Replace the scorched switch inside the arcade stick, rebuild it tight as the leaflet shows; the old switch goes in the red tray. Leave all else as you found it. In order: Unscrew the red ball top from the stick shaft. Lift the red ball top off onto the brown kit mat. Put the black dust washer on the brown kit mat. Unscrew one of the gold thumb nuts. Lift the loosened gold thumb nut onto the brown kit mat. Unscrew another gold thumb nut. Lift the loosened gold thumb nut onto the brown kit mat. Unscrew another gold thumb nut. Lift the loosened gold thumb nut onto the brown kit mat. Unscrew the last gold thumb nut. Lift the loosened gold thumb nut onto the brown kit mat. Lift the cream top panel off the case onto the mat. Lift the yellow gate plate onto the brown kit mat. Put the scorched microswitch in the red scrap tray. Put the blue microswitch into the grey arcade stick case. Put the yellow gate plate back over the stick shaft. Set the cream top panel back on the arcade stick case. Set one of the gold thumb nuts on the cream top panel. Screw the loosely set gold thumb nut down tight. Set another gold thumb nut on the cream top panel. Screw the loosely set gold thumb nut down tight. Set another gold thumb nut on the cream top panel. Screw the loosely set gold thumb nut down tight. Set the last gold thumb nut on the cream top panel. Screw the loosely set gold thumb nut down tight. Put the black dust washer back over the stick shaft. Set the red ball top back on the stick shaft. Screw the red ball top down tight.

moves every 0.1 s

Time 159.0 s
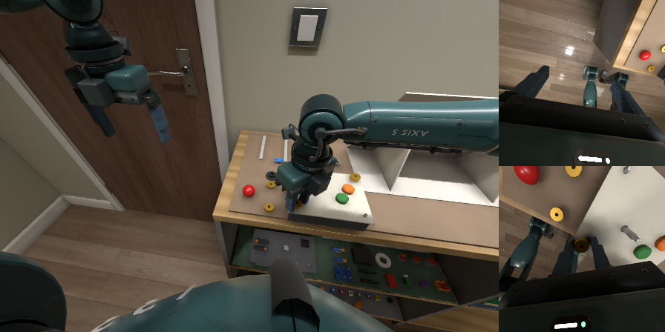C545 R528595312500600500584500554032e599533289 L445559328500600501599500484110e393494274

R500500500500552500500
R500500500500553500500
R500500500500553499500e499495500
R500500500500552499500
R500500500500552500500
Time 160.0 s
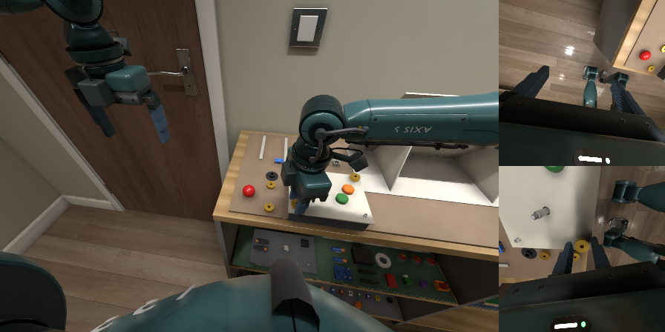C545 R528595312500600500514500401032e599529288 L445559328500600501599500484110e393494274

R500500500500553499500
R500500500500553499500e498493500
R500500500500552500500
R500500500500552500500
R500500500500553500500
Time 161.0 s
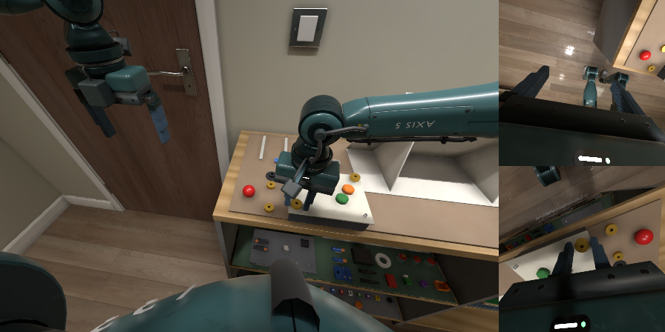C545 R528595312500600500408500540032e597524288 L445559328500600501599500484110e393494274

R500500500500552500500e498492499
R500500500500553500500
R500499500499553500500
R500500500499541500500
R500500500500519499500
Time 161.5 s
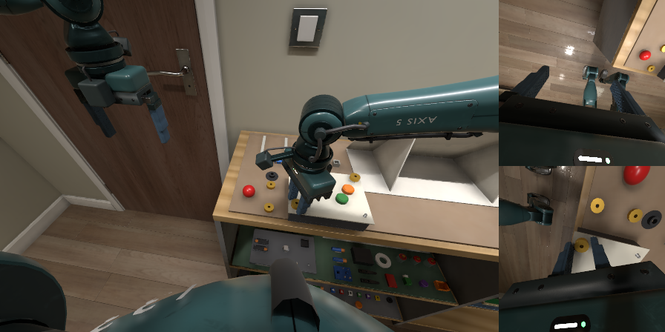C545 R528595313500600500471500596032e597521287 L445559328500600501599500484110e393494274

hold
R500500500500500500500
R500500500500500500488
hold
hold
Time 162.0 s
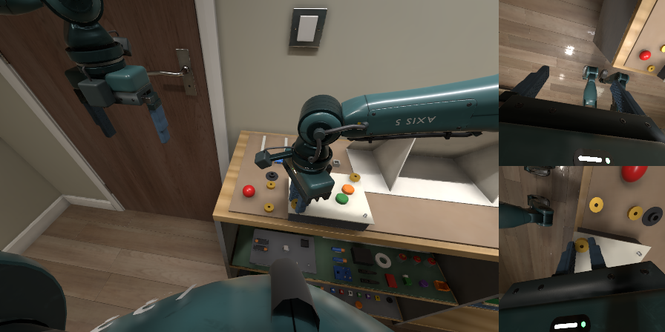C545 R528595312500600500472500596023e596520288 L445559328500600501599500484110e393494274

hold
R500500500500488501500
R500500500500466501496
R500500500500452500500
R500500500500448500500e502503500
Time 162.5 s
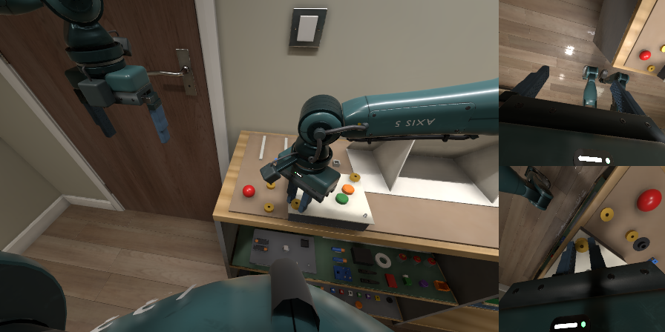C545 R528595312500600500427500568023e597522288 L445559328500600501599500484110e393494274

R500500500500448501500
R500500500500448501500
R500500500500447501500
R500500500500447501500
R500500500500447501500e501503500
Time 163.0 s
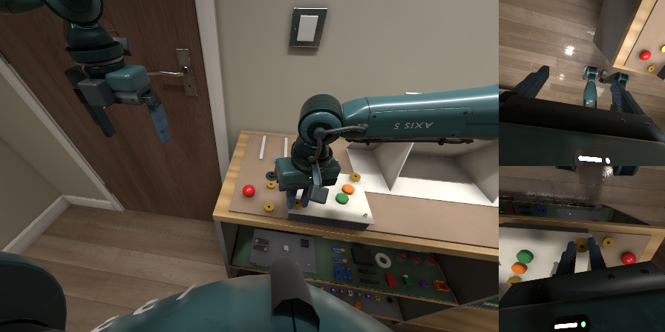C545 R528595312500600500403500474023e598525288 L445559328500600501599500484110e393494274

R500500500500447501500
R500500500500448501500
R500500500500448501500
R500500500500447501500
R500500500500447501500
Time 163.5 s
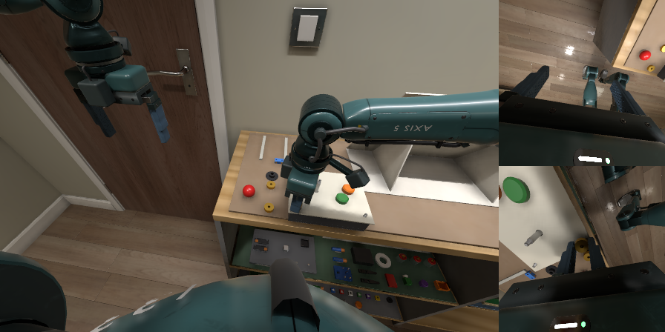C545 R528595312500600500470500405023e598528288 L445559328500600501599500484110e393494274

R500500500500447501500e500501500
R500500500500447501500
R500500500500447500500
R500500500500448500500
R500500500500448501500
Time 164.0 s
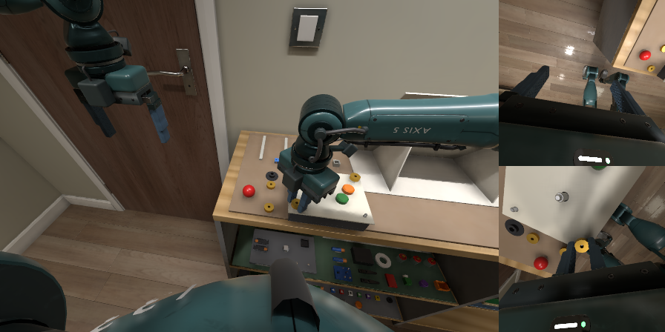C545 R528595312500600500564500423023e599530288 L445559328500600501599500484110e393494274

R500500500500447501500
R500500500500447500500e501502500
R500500500500447500500
R500500500500447501500
R500500500500448501500
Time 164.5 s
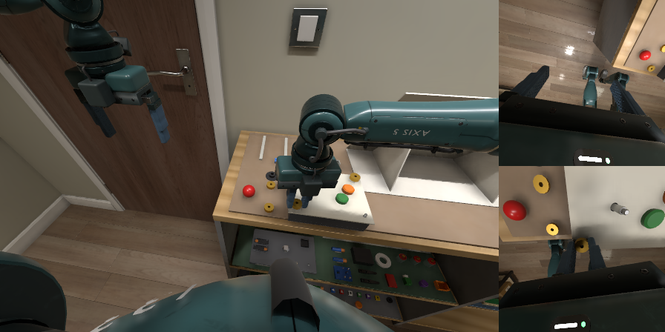C545 R528595312500600500600500504023e599532288 L445559328500600501599500484110e393494274

R500500500500448500500e500499500
R500500500500447500500
R500500500500459500500
R500500500500481500500
hold
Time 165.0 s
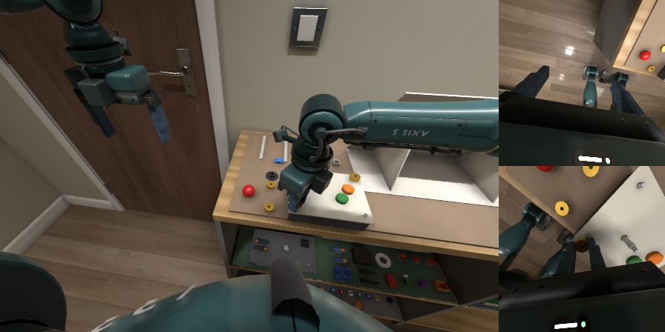C545 R528594312500600500569500572023e599533289 L445559328500600501599500484110e393494274

hold
R500500500500500500500
R500499500
R500497500
R500496500
R500496500
R500496500
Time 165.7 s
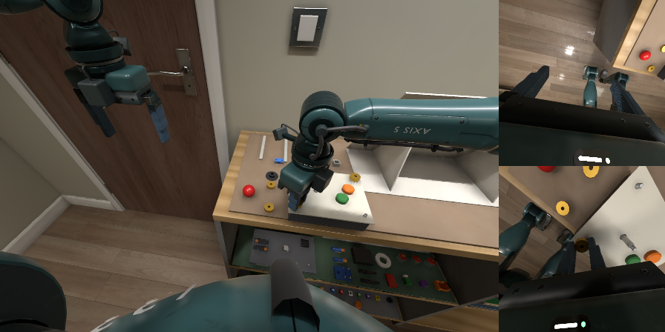C545 R528593312500600500569500573023e599532288 L445559328500600501599500484110e393494274

hold
hold
hold
R496491505500509500500
R491483512500520500500
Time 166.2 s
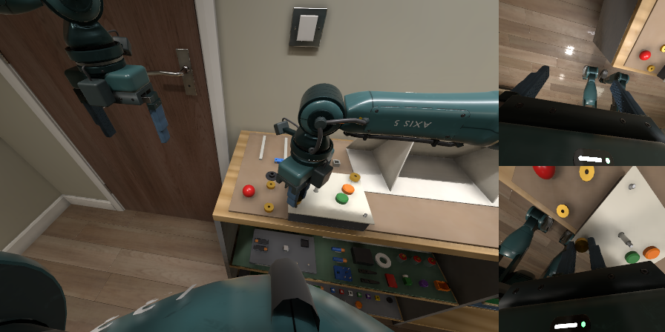C545 R527590314500600500576500565023e598531289 L445559328500600501599500484110e393494274

R484487520500534500500
R478496526500546499500
R476504528500550499500e469497514
R478511525501546500500e473500511
R486522516501529500500
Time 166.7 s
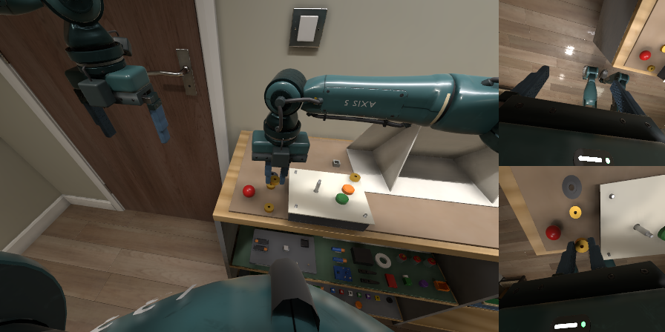C545 R515591327500600500600500490023e585529295 L445559328500600501599500484110e393494274

R495531506501511500500
R500533501501503501500
R500531499
R500523500500500500500
R500514500
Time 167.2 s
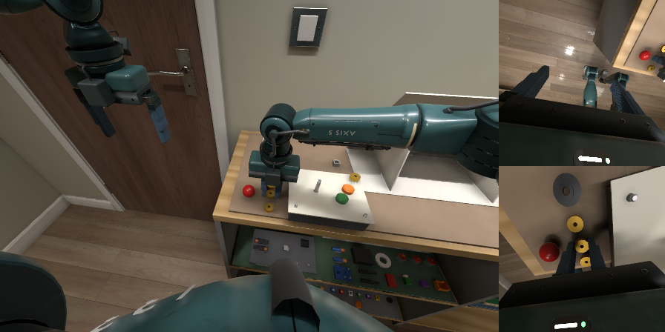C545 R515606328500600500599500485023e582537297 L445559328500600501599500484110e393494274

R500507499
R500502500500500500515
R500502500500500500510
hold
hold
R500499500
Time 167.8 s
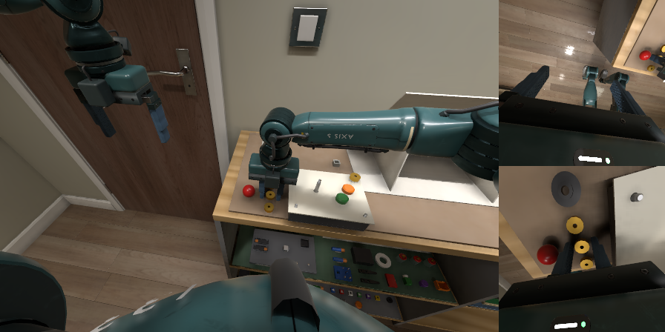C545 R515608328500600500599500485033e582538297 L445559328500600501599500484110e393494274

hold
hold
hold
R500486500
R500472500
R500464500
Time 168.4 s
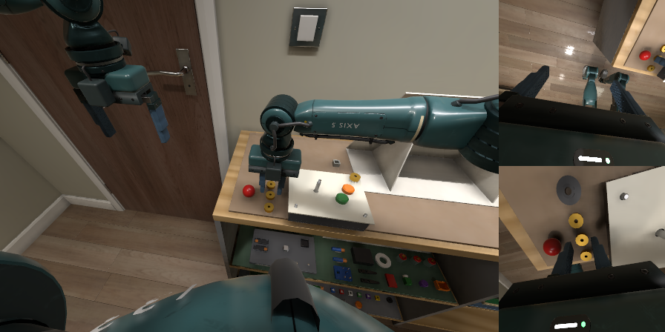C545 R515599328500600501599500485033e583535296 L445559328500600501599500484110e393494274

R501460501
R508459501499503500500
R517462502499507500500
R534476504500514500500
R550490506500521500500e536493482
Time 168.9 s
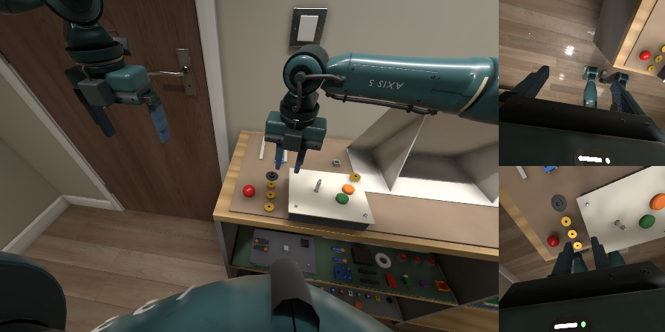C545 R523582329500600500596500473033e590526293 L445559328500600501599500484110e393494274

R559498506500524500500e541496477
R560500506500524500500e537500477
R559501507499524499500e533502477
R559502507499524499500e530502476
R556507506500523500500
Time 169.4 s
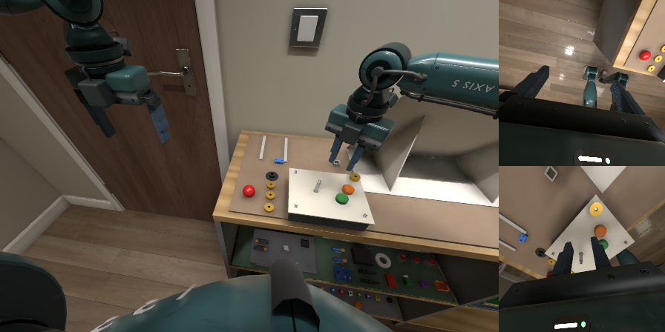C545 R559582333500600500571500430033e610526280 L445559328500600501599500484110e393494274

R548513505500520500500
R529519503500512499500
R510522502500504499500
R501515501
R500505500500500500500
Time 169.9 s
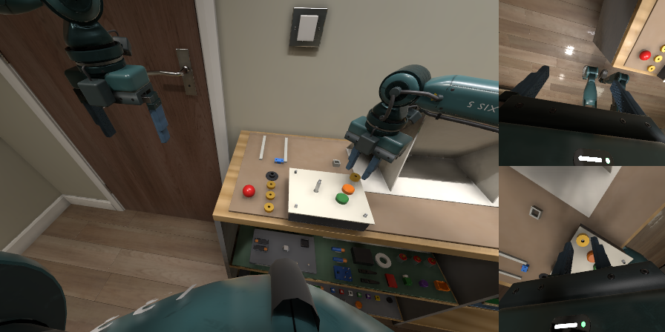C545 R570590334500600500559500420033e616530275 L445559328500600501599500484110e393494273

hold
hold
R500507500500500500503
R501513499
R501512499500500500496
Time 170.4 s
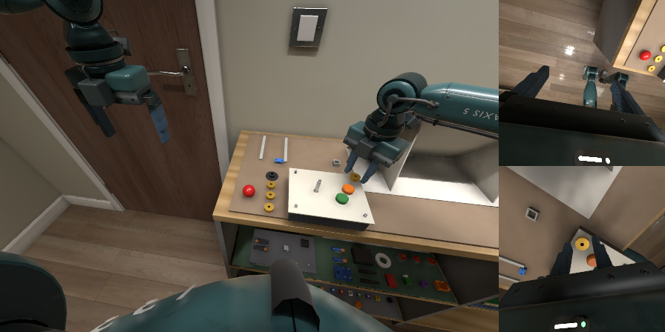C545 R570594334500600500559500420034e616532275 L445559328500600501599500484110e393494274

R501508499
hold
R500501500
R500500501500500500482
hold
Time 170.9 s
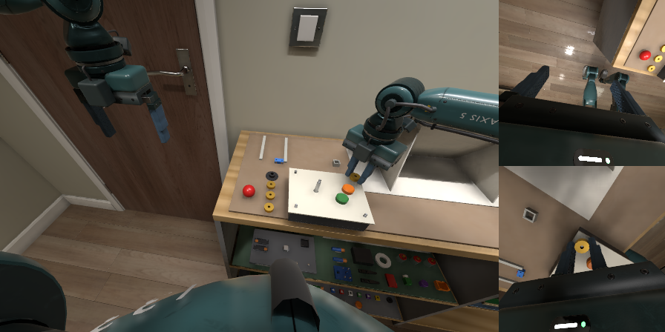C545 R570595334500600500559500420024e616533275 L445559328500600501599500484110e393494274

R500500500
hold
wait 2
R500500500500481500500
R500500500500461500500
R500500500500454500500e500500500
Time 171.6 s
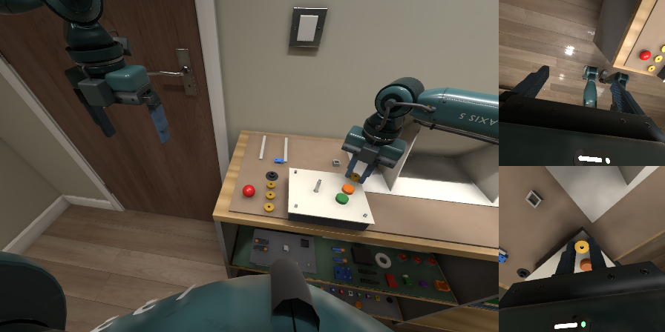C545 R570595334500600500585500447024e616533275 L445559328500600501599500484110e393494274

R500500500500455500500
R500500500500455501500
R500500500500458501500
R500500500500474501500
R500500500500491501500
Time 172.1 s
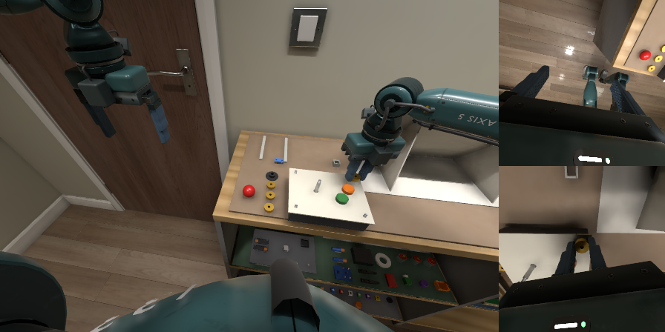C545 R570595334500600500599500511024e616534275 L445559328500600501599500484110e393494274

hold
hold
R500500500500500500514
R500500500500500500508
hold
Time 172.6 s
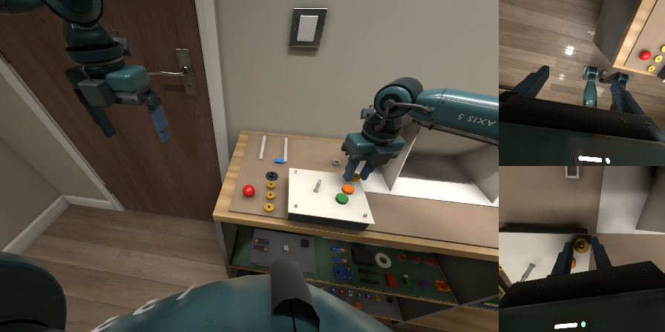C545 R570595334501600500599499511032e616534275 L445559328500600501599500484110e393494274

hold
R500500499500504501500
R500500499500522500500e501495498
R500500500500541500500
R500499501500549500500
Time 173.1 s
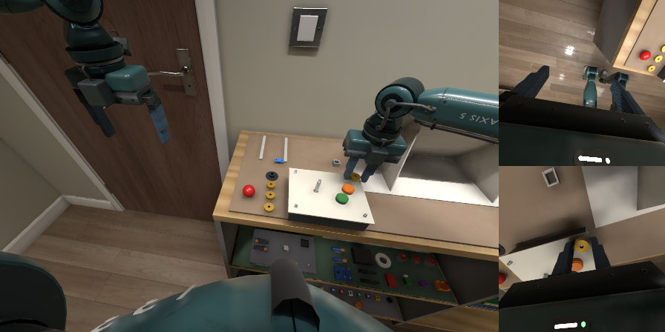C545 R570595334500600500595500469032e616533275 L445559328500600501599500484110e393494274

R500500500500551500500
R500500500500552499500
R500500500500551499500
R500500500500551500500e500495499
R500500500500551500500
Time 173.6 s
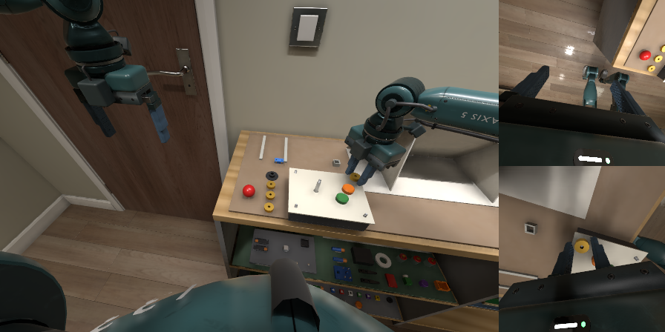C545 R570595334500600500527500404032e616532275 L445559328500600501599500484110e393494274

R500500500500551500500
R500500500500551500500
R500500500500552499500
R500500500500552499500
R500500500500551500500e499494500
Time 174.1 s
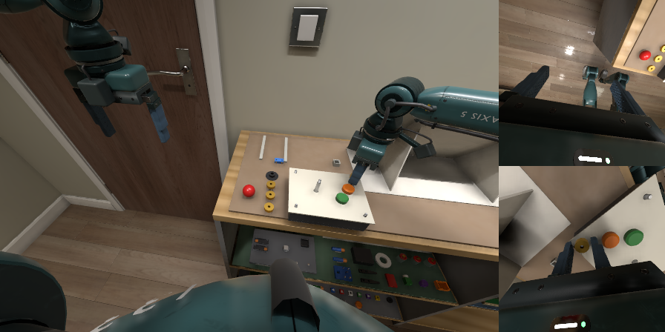C545 R570595334500600500435500424032e616531275 L445559328500600501599500484110e393494274

R500500500500551500500
R500500500500551500500
R500500500500548500500
R500500500500530500500
hold
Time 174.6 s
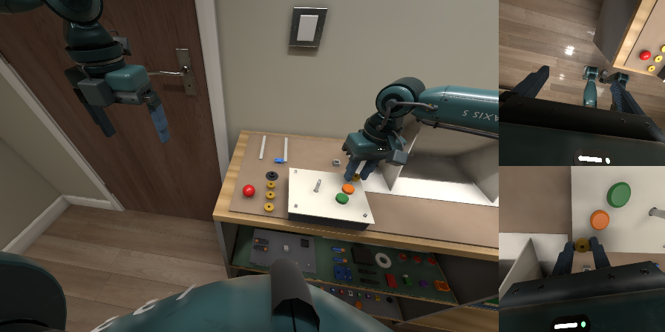C545 R570595334500600500401500489032e616530275 L445559328500600501599500484110e393494274

hold
R500500500500500500488
hold
hold
hold
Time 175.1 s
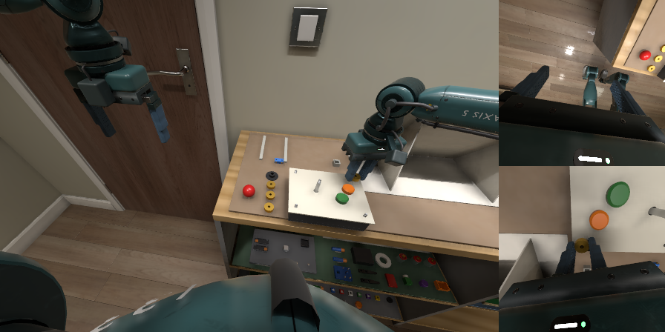C545 R570595334500600500401500489024e616530275 L445559328500600501599500484110e393494274

R500500500500496500500
R500500500500478500494
R500500500500459500500
R500500500500450500500
R500500500500449500500e500500500
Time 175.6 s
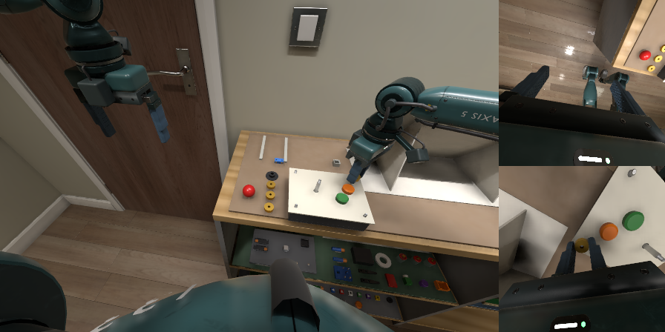C545 R570595334500600500419500441024e616531275 L445559328500600501599500484110e393494274

R500500500500449500500
R500500500500449500500
R500500500500449501500
R500500500500448501500
R501500500500448500500e500500500
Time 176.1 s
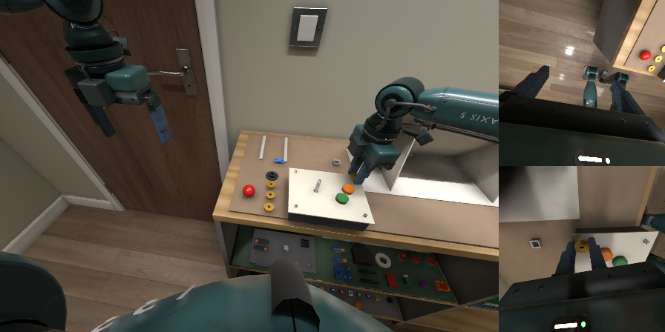C545 R570595334500600500514500401024e616532275 L445559328500600501599500484110e393494274

R501500500500449500500
R500500500500449500500
R500500500500449501500
R500500500500449501500
R500500500500449500500e500499500
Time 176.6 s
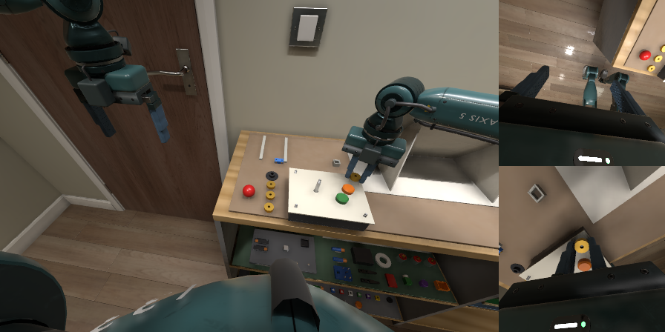C545 R570595334500600500585500448024e616533275 L445559328500600501599500484110e393494274

R500500500500448500500
R500500500500452501500
R500500500500470501500
hold
hold
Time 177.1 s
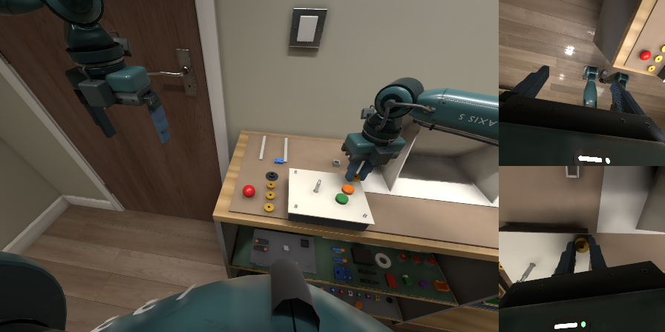C545 R570596334500600500599500511024e616534275 L445559328500600501599500484110e393494274

hold
R500500500500500500515
R500500500500500500507
hold
hold
R500500500500512500500
